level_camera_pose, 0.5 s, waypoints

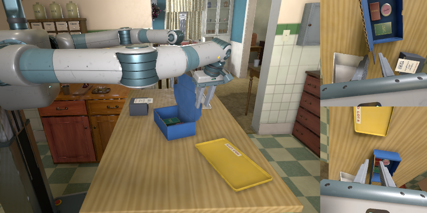R 173 339 819, -11 93 34, -95 0 -31, 34. L 78 332 1105, 0 100 -1, -95 0 -31, 34. Base. Camera 523, -1 39 92, 100 3 0
R543585455489593534405500469034 L519583526500600499405500469034 B500500500

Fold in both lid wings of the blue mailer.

R543589456489593535405501469000 L519587526500600499405500469000
